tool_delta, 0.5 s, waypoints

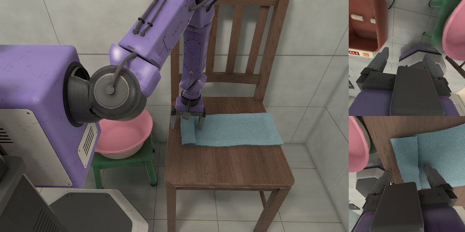R 44 677 657, -7 100 0, 100 7 -1, 94. L -570 667 688, 0 100 0, 100 0 -2, 94. Camera 1154, 0 69 72, 100 1 0

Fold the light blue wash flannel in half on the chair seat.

R499402498500500500500 L500500500
